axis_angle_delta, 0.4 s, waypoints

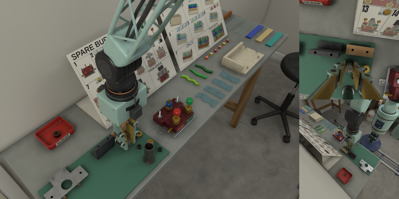R 788 -16 38, 0 0 -100, 0 -100 0, 23. Camera 408 293 753, 46 -51 -73, -74 -67 0

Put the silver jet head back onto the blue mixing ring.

position: 0.0 -0.3 0.8; rotation: -0.05 -0.70 0.71 0.3; gripper: 0.0
